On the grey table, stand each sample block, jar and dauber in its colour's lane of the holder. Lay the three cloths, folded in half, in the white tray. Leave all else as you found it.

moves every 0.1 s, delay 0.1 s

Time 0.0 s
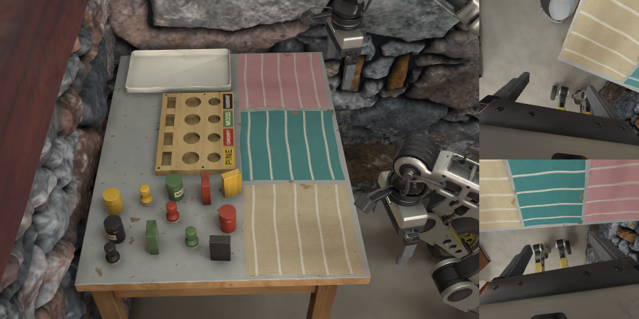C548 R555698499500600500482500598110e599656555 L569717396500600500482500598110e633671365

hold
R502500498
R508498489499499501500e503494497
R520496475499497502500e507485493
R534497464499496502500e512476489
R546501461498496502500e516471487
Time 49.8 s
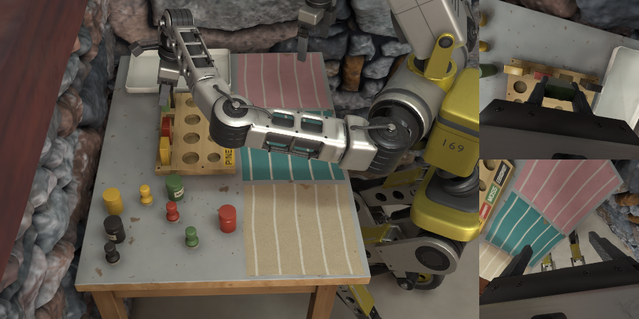C548 R544705532500600500555500584110e606633566 L450720506475597499498500600044e494681444

L499533510
L500531503e499511498
L500522500
L500513499
L500506499
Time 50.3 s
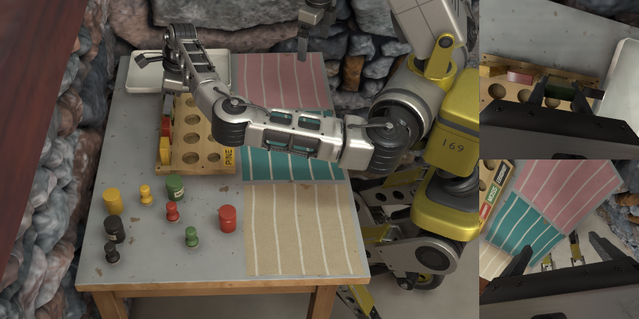C548 R544705532500600500555500584110e606633566 L449735510474597499498500600044e493687445

L500503500
hold
L500500500
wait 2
L500500500
L500502500
L500503500
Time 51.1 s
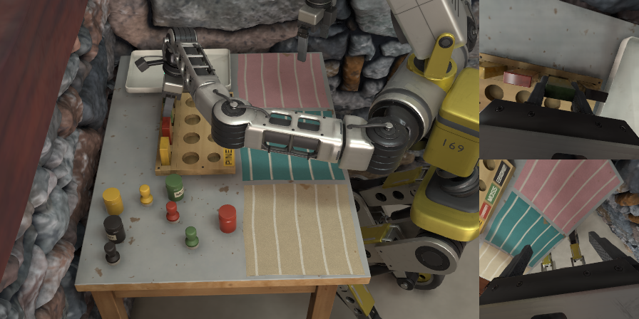C548 R544705532500600500555500584110e606633566 L449736510474597499498500600044e493687445

L500503500
L500503500
L500503500
L500503500
L500503500
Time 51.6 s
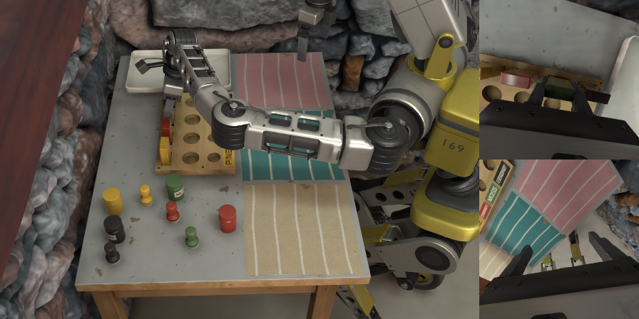C548 R544705532500600500555500584110e606633566 L449738510474597499498500600044e493688445

L500503499
L500504499
L500504500
L500504500
L500504500
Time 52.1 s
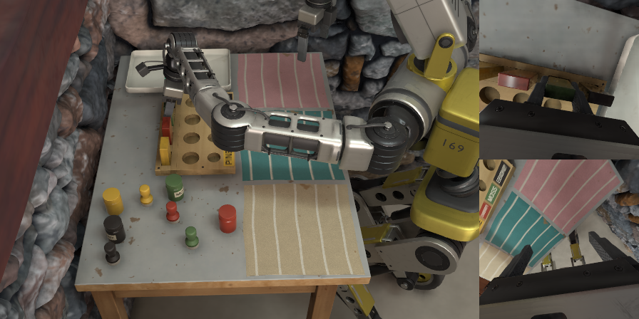C548 R544705532500600500555500584110e606633566 L449740510474597499498500600044e493689444

L500504500
L500504500
L500503500
L500502500
hold
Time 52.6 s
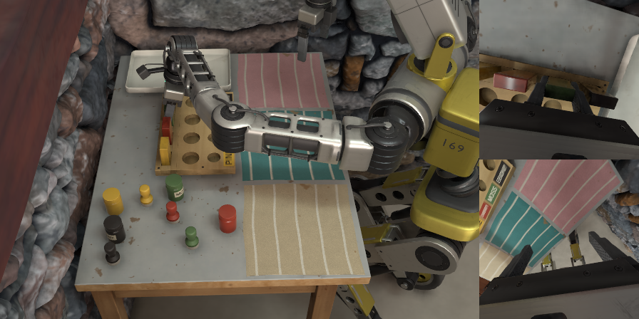C548 R544705532500600500555500584110e606633566 L449742510474597499498500600044e493690444

hold
L500501500500501500510
L500500500500501500509
hold
hold
L500495500
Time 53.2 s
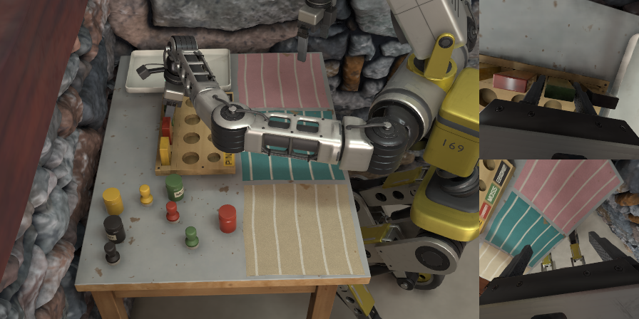C548 R544705532500600500555500584110e606633566 L449742510474597499499500600053e493690444

L500490500
L500481500
L501474499
L504471492
L508473482
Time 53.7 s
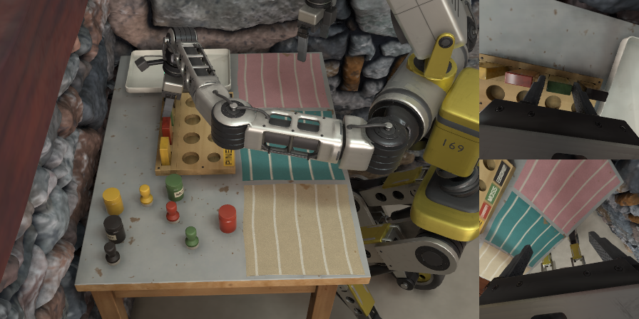C548 R544705532500600500555500584110e606633566 L450732509474597500499500600053e493685443

L514483471e498491467
L518495463e499497457
L519500459e502500453
L519501458500499499503
L520501458
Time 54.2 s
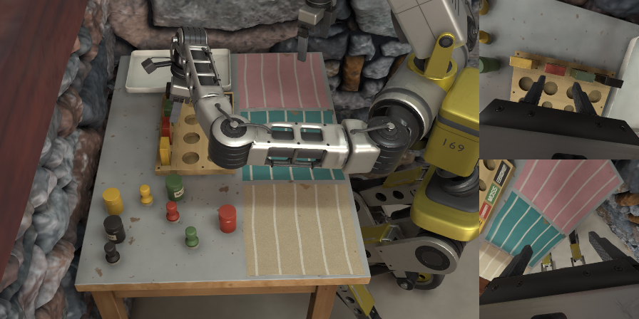C548 R544705532500600500555500584110e605633566 L458726491474596500499500600053e494683420

L520501458
L520501459
L520501459
L520501458
L519501458
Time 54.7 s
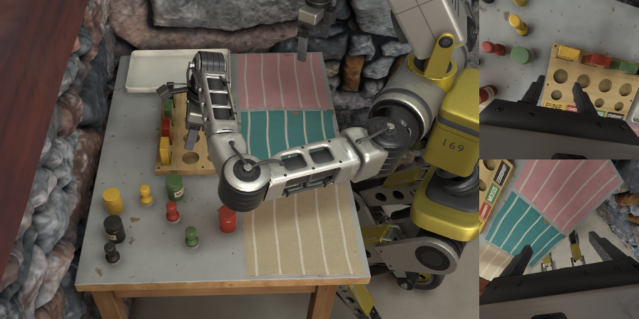C548 R544705532500600500555500584110e606633566 L469727468474597500498500600056e502686397

L519500459
L520501459500500500503
L520501459
L519500459
L519500459499500499500
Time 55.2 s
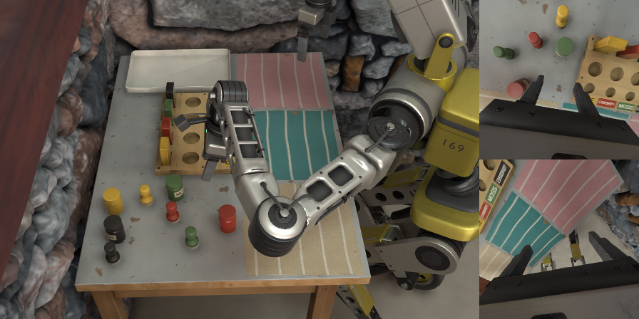C548 R544705532500600500555500584110e606633566 L480727445473596500498499600059e518689376

L519500460
L516502465
L513504473e531509484
L508506484e520508491
L503506493
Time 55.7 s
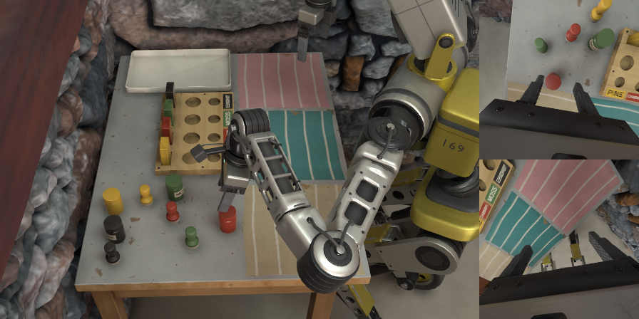C548 R544705532500600500555500584110e606633566 L488728427474597500498500600059e536693365

L500504498
L500503499
hold
hold
hold
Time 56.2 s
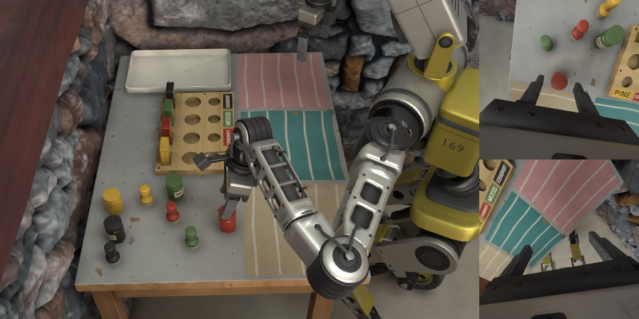C548 R544705532500600500555500584110e606633566 L489729425474597499498500600059e537693364

L500503500
L500506501
L500512501
L500516500
L500518500
L500518501
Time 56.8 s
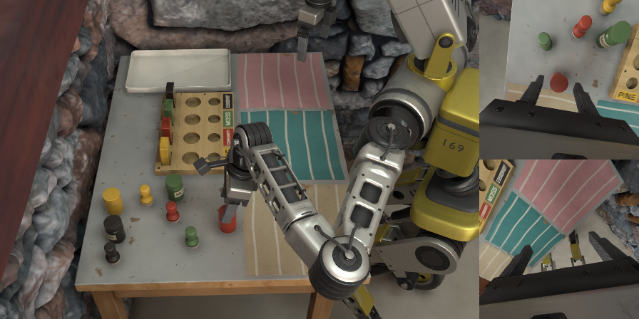C548 R544705532500600500555500584110e606633566 L489735426474597499498500600059e538693364

L500518501
L500517500
L500513500
L500508501
hold
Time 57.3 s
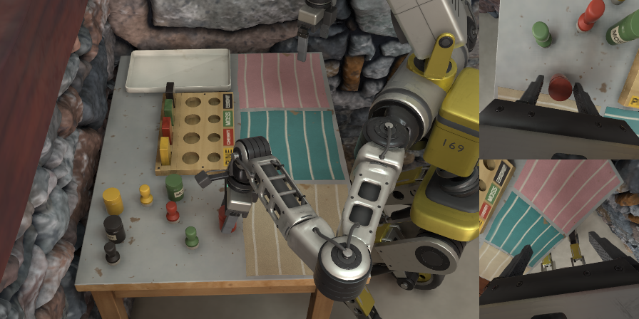C548 R544705532500600500555500584110e606633566 L489744426474597499498500600059e538693364

L500501500
L500500500500500500468
hold
hold
hold
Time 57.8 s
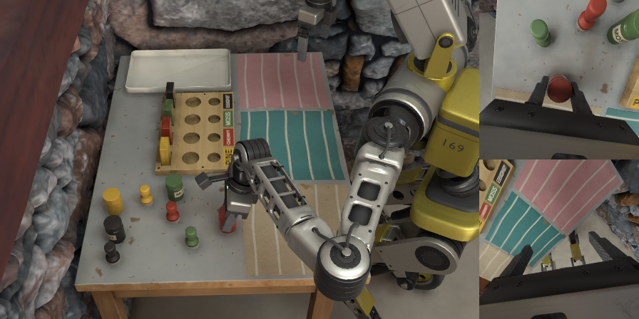C548 R544705532500600500555500584110e606633566 L489745426474597499498500600039e538693364

hold
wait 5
L500495500
L500489500
L500480500
L499473503
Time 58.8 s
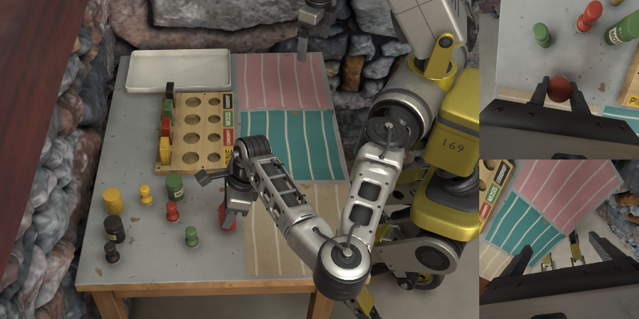C548 R544705532500600500555500584110e606633566 L489740426474597499498500600039e538693364

L495476515
L490484528
L486492536
L486498539
L486500540
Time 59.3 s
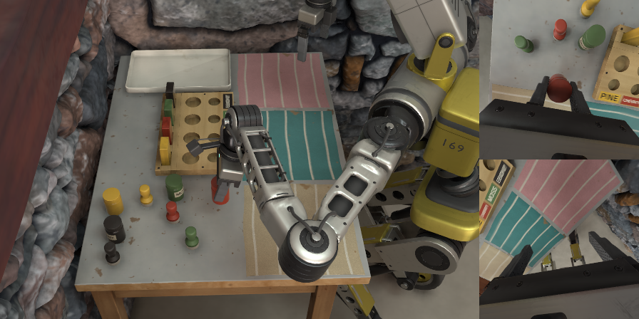C548 R544705532500600500555500584110e606633566 L483732441475597499498501600039e520690374

L486500541
L485500541e469493534
L485500540e473491534
L485499540
L486499540
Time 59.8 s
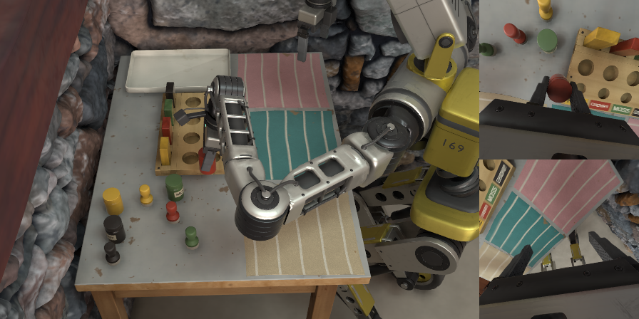C548 R544705532500600500555500584110e606633566 L475732464475597499498501600039e503687394

L486500540
L486500540
L486500540
L486501539
L488505533
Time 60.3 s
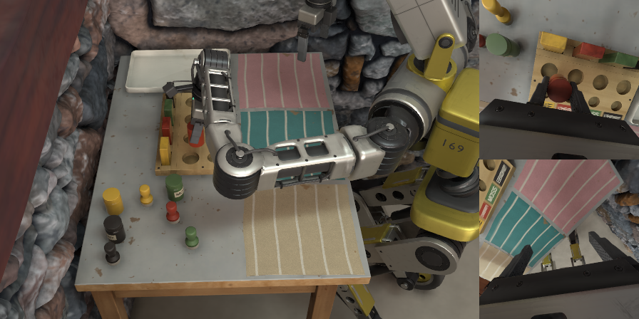C548 R544705532500600500555500584110e606633566 L467732486475597499498501600039e494686416

L491510525
L495512513
L498510504
L500505500
L500502500
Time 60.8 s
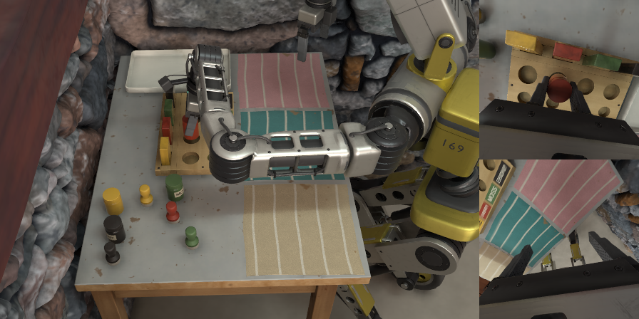C548 R544705532500600500555500584110e606633566 L465737493474597499498500600039e493688422

L500501500
hold
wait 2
L501500500
L501502500e500498500
L501503500e500498500
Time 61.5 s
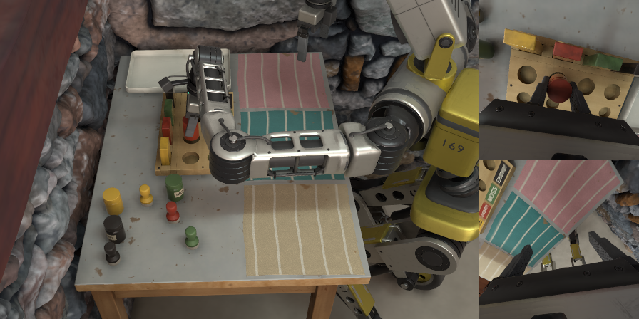C548 R544705532500600500555500584110e606633566 L465738493474597499498500600039e493688422

L500503500e500500500
L500503500e500501500
L500502500
L500502500
L500503500
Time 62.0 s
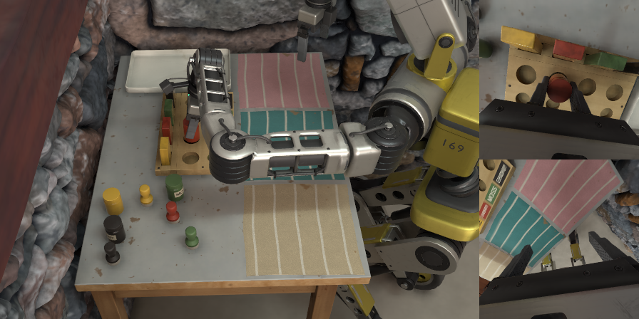C548 R544705532500600500555500584110e606633566 L465739493474597499498500600039e493688422

L500504500
L500504500
L500504500
L500504500
L500504500
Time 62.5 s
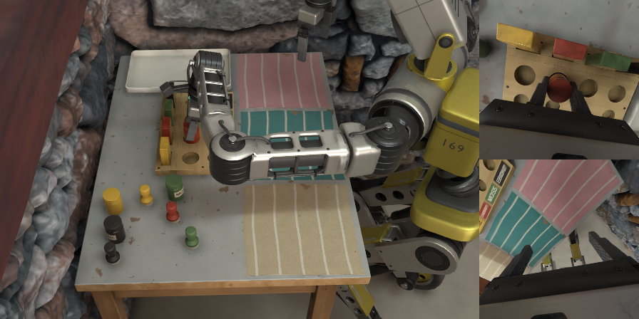C548 R544705532500600500555500584110e606633566 L465742493474597499498500600039e493689422

L500504500
L500503500
L500503500
hold
L500503500
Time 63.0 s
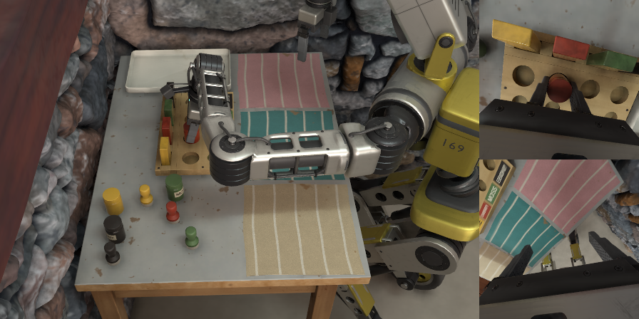C548 R544705532500600500555500584110e606633566 L465743493474597499498500600039e493689422

hold
hold
L500502500500500500510
L500500500
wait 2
L500496500
L500491500
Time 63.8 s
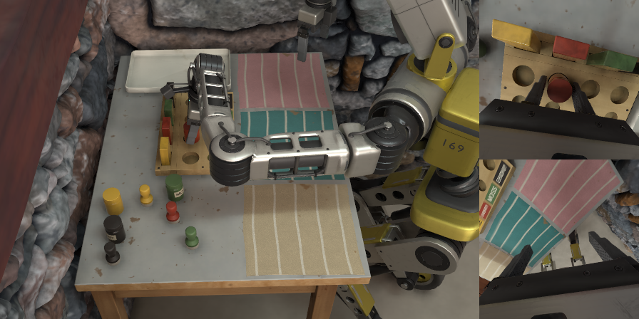C548 R544705532500600500555500584110e606633566 L465743493474597499498500600049e493689422

L500483500
L500475499
L499468497
L498468491500500500503
L497479478e505490479
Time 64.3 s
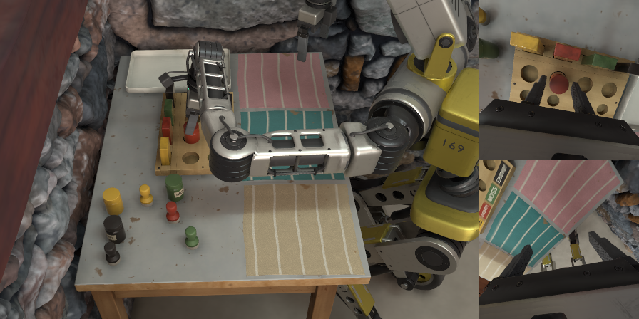C548 R544705532500600500555500584110e606633566 L465730492474597499498500600049e494684421

L494492465500500500504
L493499459
L493500459
L493501459
L493501459499500500504
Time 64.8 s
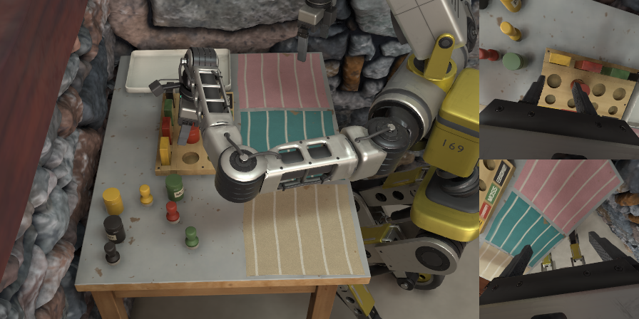C548 R544705532500600500555500584110e606633566 L462726472474597500498499600054e499685402

L493500460
L493500461
L494502466
L495504473
L497506484
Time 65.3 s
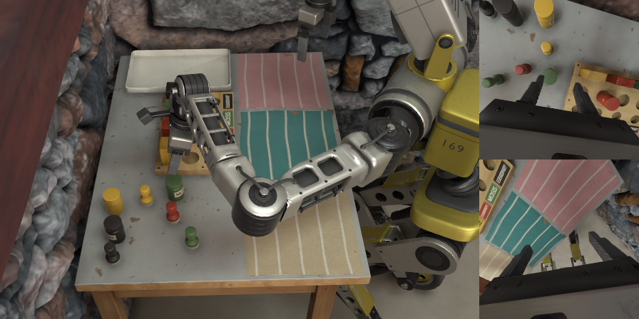C548 R544705532500600500555500584110e606633566 L458727451474597499498500600058e507688389

L499506494
L500505499
hold
L500501500
hold
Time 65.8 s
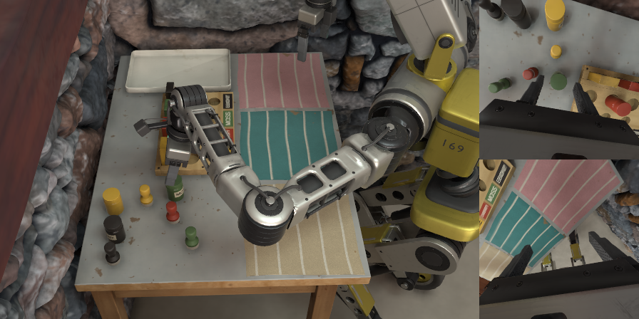C548 R544705532500600500555500584110e606633566 L457730449474597499498500600058e508688387

hold
L500503500
L500506500
L500511500
L499516500
L499519500e502500498
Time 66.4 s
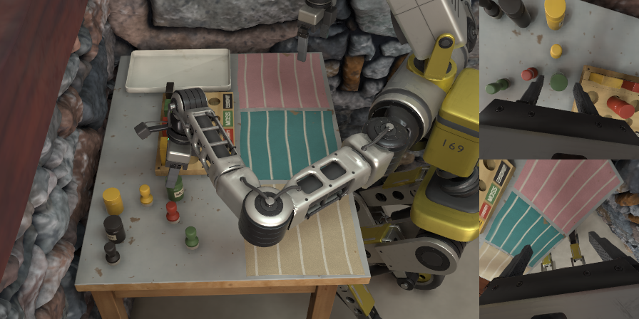C548 R544705532500600500555500584110e606633566 L457733449474597499498500600058e508689387

L500518501
L500517501
L500518500
L500513500
L500508501
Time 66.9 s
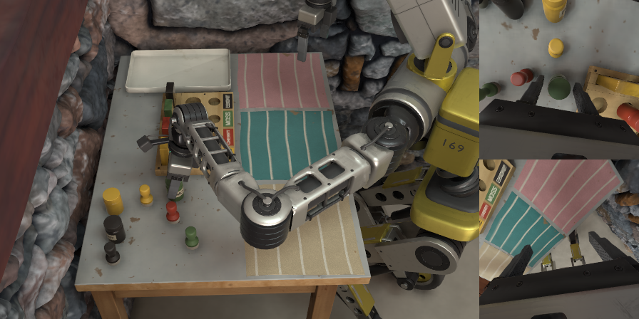C548 R544705532500600500555500584110e606633566 L457743449474597499498501600058e508690387

hold
L500501500
L500500500501500500469
hold
hold
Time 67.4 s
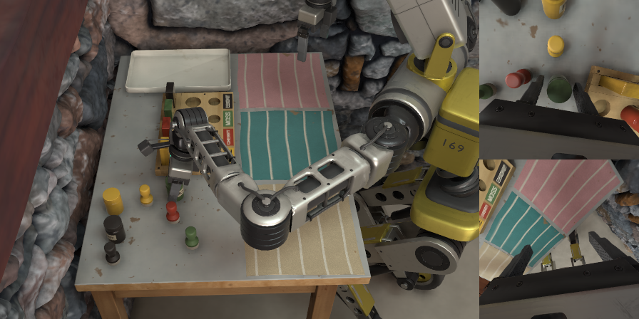C548 R544705532500600500555500584110e606633566 L457745449474597500498500600042e508691387

hold
hold
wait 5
L500495500
L500489500
L500480500
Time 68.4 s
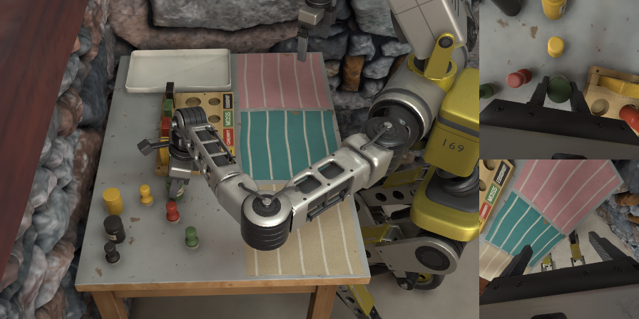C548 R544705532500600500555500584110e606633566 L457742449474597500498499600039e508690387

L500471499
L500463500
L500461503
L501468514
L503479527
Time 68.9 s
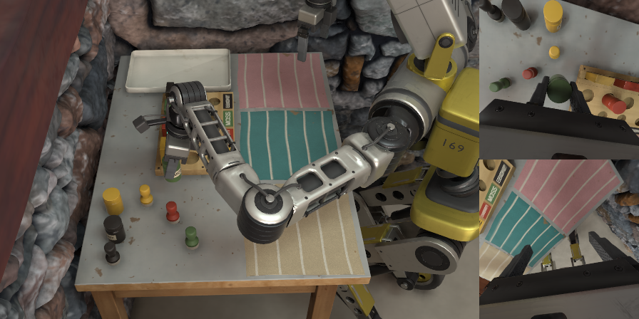C548 R544705532500600500555500584110e606633566 L457724451474597500498499600039e506687390

L504491536499500500500e484490527
L505499541
L505501543
L505502543
L506502543
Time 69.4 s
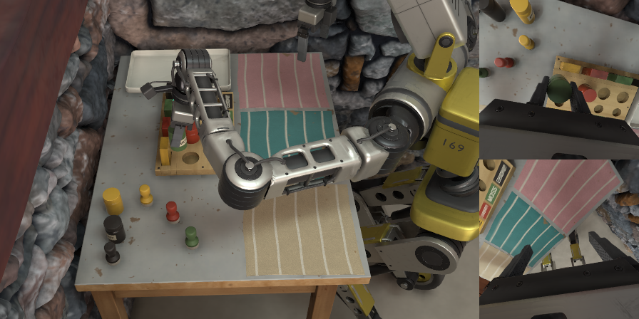C548 R544705532500600500555500584110e605633566 L460722474474597499498501600039e497683407

L506501542
L505501542e492495537
L505502542e494494538
L505501543
L505502542
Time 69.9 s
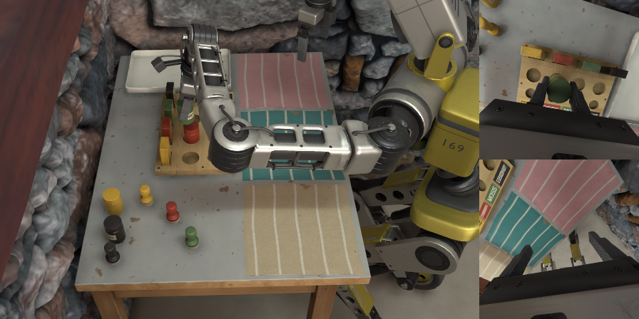C548 R544705532500600500555500584110e605633566 L463723497474597499498500600039e493681428

L504510537
L504518530
L502525517
L501528505
L500522500
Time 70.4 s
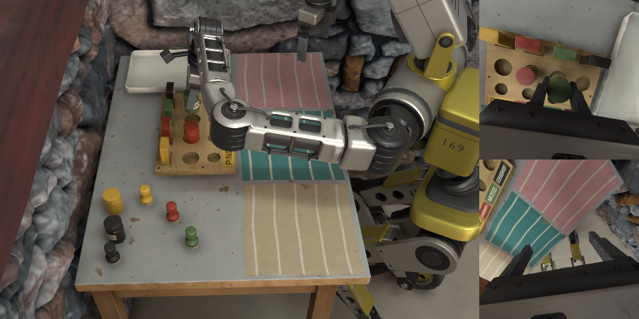C548 R544705532500600500555500584110e605633566 L465734510474597499498500600039e493686440

L500512500
L500505500
L500503500
hold
hold
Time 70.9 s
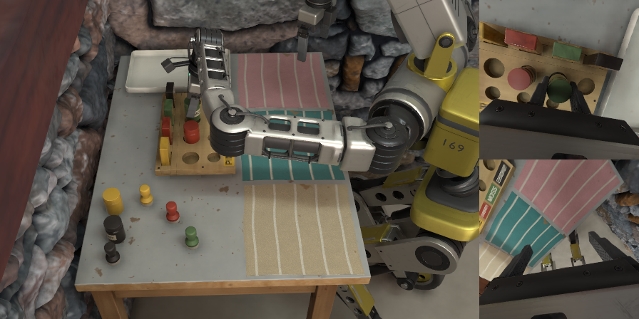C548 R544705532500600500555500584110e605633566 L465738510474597499498500600039e493688440

hold
L500500500
L500501500
L500503500
L500503500
L500503500e500498501
L500503500
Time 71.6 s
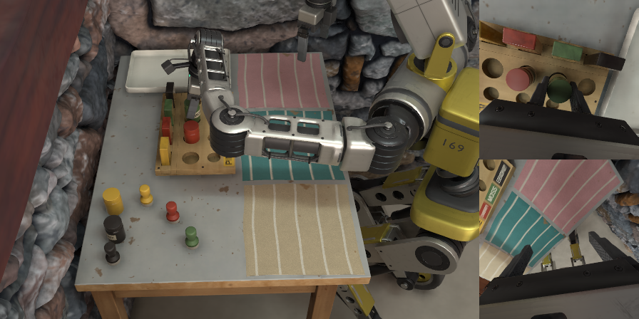C548 R544705532500600500555500584110e605633566 L465739510474597499498500600039e493688440

L500502500
L500503500
L500504500
L500504500
L501504500
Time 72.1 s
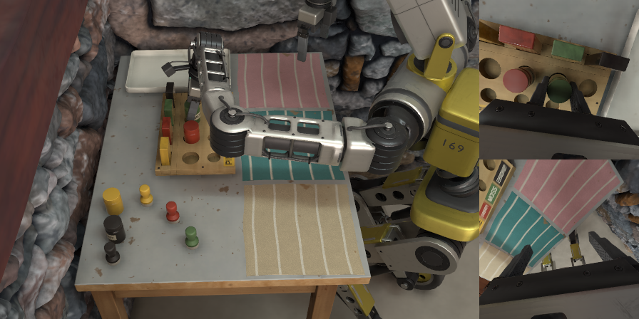C548 R544705532500600500555500584110e606633566 L465741510474597499498500600039e493688440

L500504500
L500504500
L500504500
L500503500
L500503500
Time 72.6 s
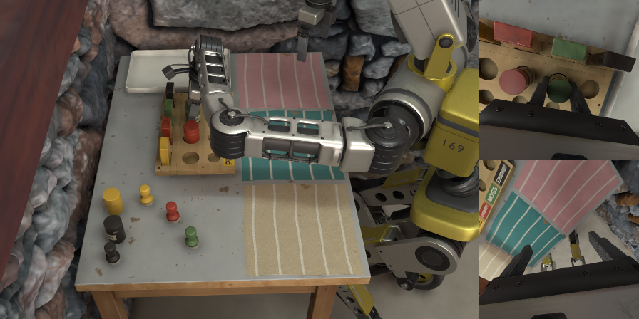C548 R544705532500600500555500584110e606633566 L465743510474597499498500600039e493689440

L501503500
hold
hold
L500500500
hold
hold
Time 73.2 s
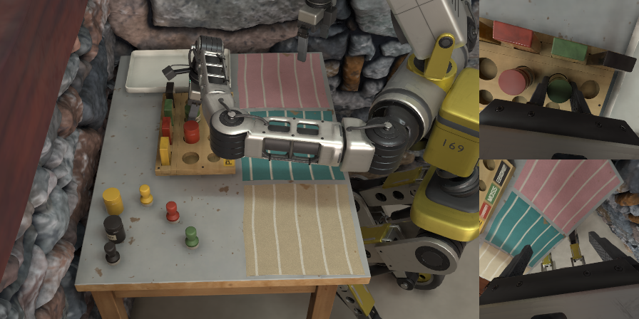C548 R544705532500600500555500584110e606633566 L465743510474597499498500600039e493689440

hold
hold
hold
L500500500500500500510
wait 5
L500498500
L500494500
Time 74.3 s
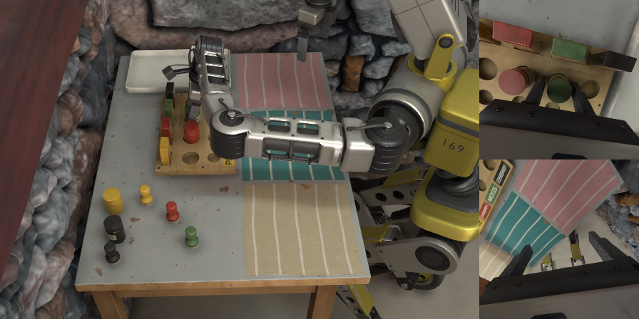C548 R544705532500600500555500584110e606633566 L465743510474597499498500600049e493689440

L500486500
L500477500
L498470496
L495467490
L488474480500500500503
